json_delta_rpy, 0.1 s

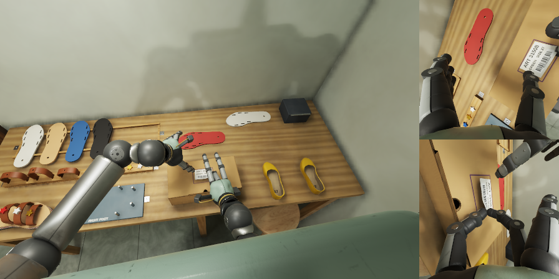R 420 -71 922, 80 17 -57, 59 -5 81, 0, tips 0 -12 145, 23 95 136, 0 3 145, -23 90 138. L 523 22 964, 45 -33 -83, -88 -31 -35, 126, tips 0 76 145, 23 -74 147, 0 -74 147, -23 -74 146. Base. Head -10 56. Camera 123 -12 1630, 55 -10 -83, -17 -99 0

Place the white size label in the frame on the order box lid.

{"right": {"position": {"x": -0.6, "y": -0.2, "z": -0.9}, "rotation": {"roll": 0.0, "pitch": 0.0, "yaw": 0.5}}, "left": {"position": {"x": 0.4, "y": -2.4, "z": -2.7}}}
